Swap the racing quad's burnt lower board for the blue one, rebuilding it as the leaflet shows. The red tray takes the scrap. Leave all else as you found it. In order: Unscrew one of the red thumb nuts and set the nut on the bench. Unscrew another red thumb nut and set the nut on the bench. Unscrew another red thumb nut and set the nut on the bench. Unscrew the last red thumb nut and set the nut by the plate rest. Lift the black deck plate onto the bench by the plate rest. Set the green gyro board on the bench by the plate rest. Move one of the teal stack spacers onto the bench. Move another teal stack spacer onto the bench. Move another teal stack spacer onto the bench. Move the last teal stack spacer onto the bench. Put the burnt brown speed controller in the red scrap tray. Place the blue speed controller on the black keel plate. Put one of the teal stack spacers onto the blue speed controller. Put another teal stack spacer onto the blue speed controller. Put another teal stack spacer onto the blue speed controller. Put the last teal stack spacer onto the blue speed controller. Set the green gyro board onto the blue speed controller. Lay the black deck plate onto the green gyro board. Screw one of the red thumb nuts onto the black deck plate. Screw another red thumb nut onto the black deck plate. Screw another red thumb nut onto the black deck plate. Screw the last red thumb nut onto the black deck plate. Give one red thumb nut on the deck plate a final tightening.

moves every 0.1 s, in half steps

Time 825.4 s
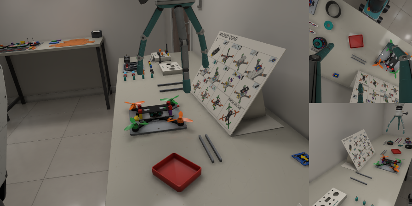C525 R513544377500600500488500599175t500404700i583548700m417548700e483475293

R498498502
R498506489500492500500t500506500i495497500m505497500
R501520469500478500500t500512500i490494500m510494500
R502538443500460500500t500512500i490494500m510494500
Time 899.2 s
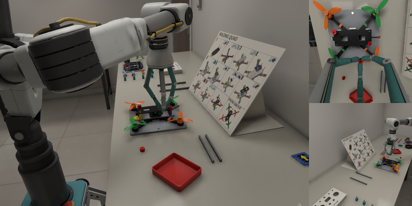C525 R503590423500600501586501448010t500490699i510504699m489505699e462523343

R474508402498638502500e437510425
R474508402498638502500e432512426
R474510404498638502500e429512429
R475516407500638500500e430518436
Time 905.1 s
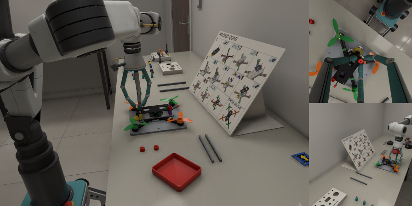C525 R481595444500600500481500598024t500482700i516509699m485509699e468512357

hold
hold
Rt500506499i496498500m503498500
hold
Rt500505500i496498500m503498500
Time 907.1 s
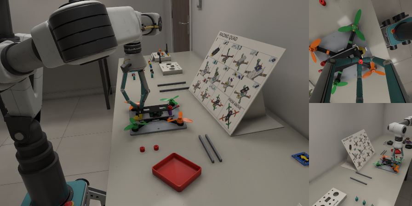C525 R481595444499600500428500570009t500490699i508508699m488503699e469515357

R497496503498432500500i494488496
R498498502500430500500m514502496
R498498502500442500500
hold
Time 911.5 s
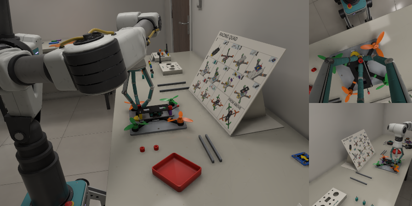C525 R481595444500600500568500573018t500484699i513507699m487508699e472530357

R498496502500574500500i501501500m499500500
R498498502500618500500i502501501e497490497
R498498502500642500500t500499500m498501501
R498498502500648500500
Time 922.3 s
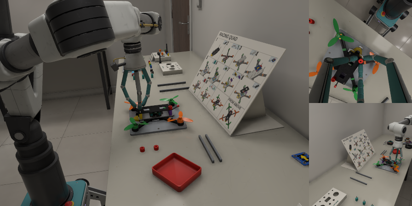C525 R481595444500600500481500598021t500483699i515508699m485509699e468512357

hold
Rt500504500i496498500m503498500
hold
Ri496498500m503498500
Rt500504500i496498500m504498500
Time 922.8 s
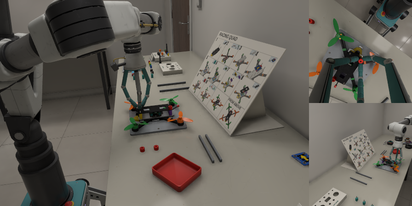C525 R481595444500600500481500598014t500487699i511506699m488507699e468512357

Ri496498500m504498500
Rt500500501i501500500m499500500
Rt500502499i494497498m505497498
Rt500507497i489494495m510494496
R497498503500474500500t500508497i488493495m511494496
R497498503500426500500
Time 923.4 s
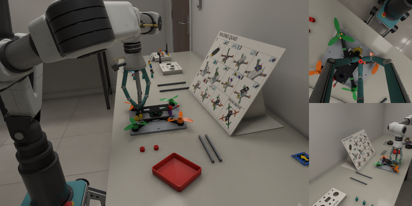C525 R481595444500600500473500596010t500489699i509505699m489506699e468512357

R498498502500382500500m511495496
R498498502500358500500t500505498i491495497m509496497e505522497
R498498502500352500500i493496497m508497497
R498496502498350500500i492495497m510496497
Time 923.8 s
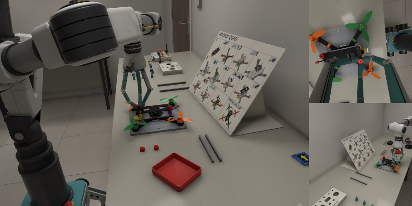C525 R481595444499600500412499547010t500489699i509505699m489506699e469515357

R498496502500350500500t500507498i491494496m511496496
R498498502500348500500i490494496m511495496e503522495
R498498502500348500500
R496498501500348500500
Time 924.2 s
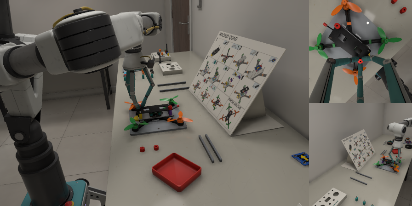C525 R481595444499600500408499461010t500489699i509505699m489505699e470519357

R496498501500350500500e501520494
R498498502500350500500
R498496502500350500500
R498498502500348500500e501518494
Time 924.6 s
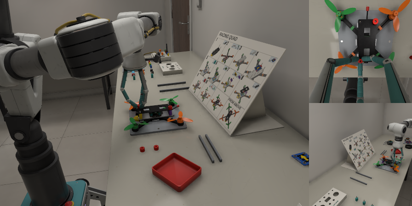C525 R481595444500600500472500404010t500489699i510505699m489505699e471522357

R498498502500348500500
R498498502500348500500
R498498502500348500500
R498498500500350500500t500508497m511497496e501518496
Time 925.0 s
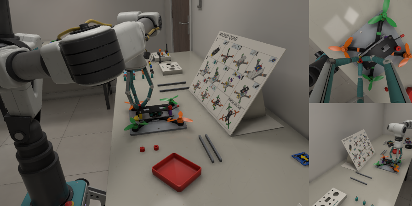C525 R481595445500600500557500418010t500489699i510505699m489505699e471525357

R498498500500350500500
R498496500500350500500
R498496502500348500500e500514498
R498498502500348500500
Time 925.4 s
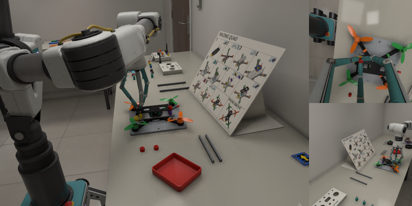C525 R481595444500600500600500493010t500489699i510505699m490506699e472528357

R498498502500348500500
R498498502500348500500e500512498
R500498502500376500500
R500496502498422500500
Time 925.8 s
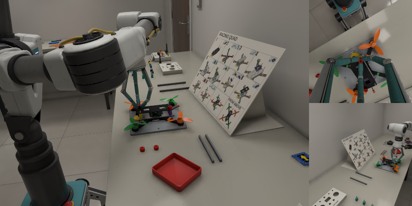C525 R481595444500600500574500567010t500489698i510505699m490506699e472529357

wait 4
Rt500505498i491496497m507496497
Rt500502499i497499499m502499499
Rt500499500i501500500m499500500
Rt500499500i501501500m499501500
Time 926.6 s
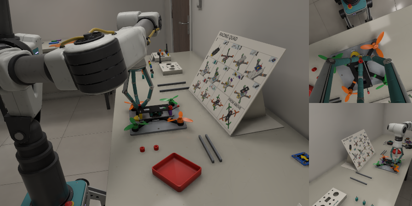C525 R481595444500600499568501573013t500488699i511506699m489507699e472530357

R498498502t500498500i501501500m499501500
Rt500498500i502501500m498501500
Rt500498500m498501500
Ri502501500
R498498502500508500500t500498500i502502500m499501500
R498498502500550500500t500498501m499501500
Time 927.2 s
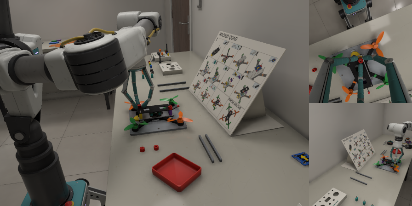C525 R481595444500600499570501572020t500484699i515508700m486508699e472530357

R498498502500598500500
R498498502500632498500e495492493
R498498502500646498500m499500500
R498498502500650498500
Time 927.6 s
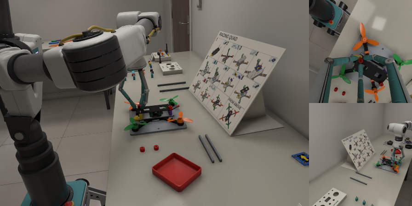C525 R481595444500600499600500505021t500483700i515509700m485509699e472528357

R498498502500652500500e495488493
R498498502500652500500
R498496502500650498500
R498498502500650498500e495484497
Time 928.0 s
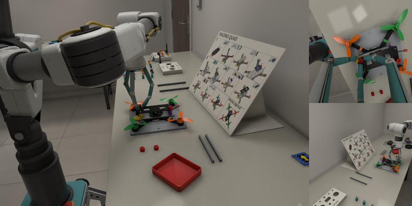C525 R481595444500600499567500426022t500483700i515509700m485509699e472526357

R498496502500650498500
R498498502500652500500
R498498502500652500500
R500498502500652500500e495488495
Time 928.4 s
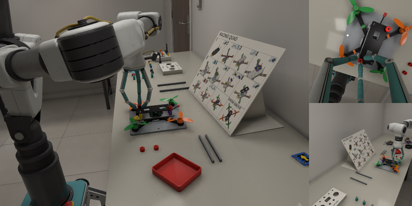C525 R481595444499600500484499401022t500483700i515509700m485509699e471524357

R498498502500652498500
R498498502500650498500e493478496
R498498502500650498500
R498498502500650500500
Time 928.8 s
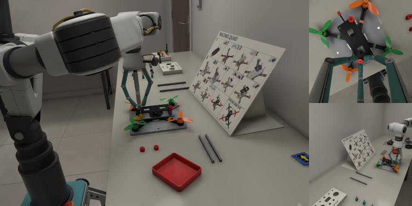C525 R481595444500600500413500450022t500483700i515509700m485509699e470520357

R498498502500652500500
R498498502500652500500e494482499
R497496503500652500500
R497498503500652500500
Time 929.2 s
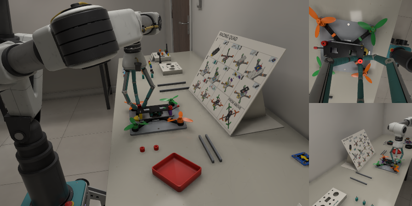C525 R481595444500600500407500536022t500483700i515509700m485509699e469517357

R498498502500650500500e494480501
R500500502500650500500
R498496502500642500500
R498496502500602500500
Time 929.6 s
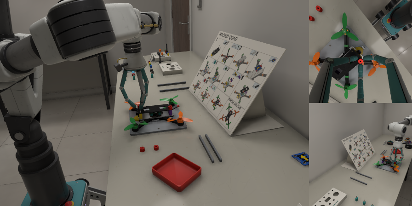C525 R481595444500600500466500594022t500483700i515509700m485509699e469513357

R498498502500554500500
hold
hold
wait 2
Rt500505500i495498500m504498500
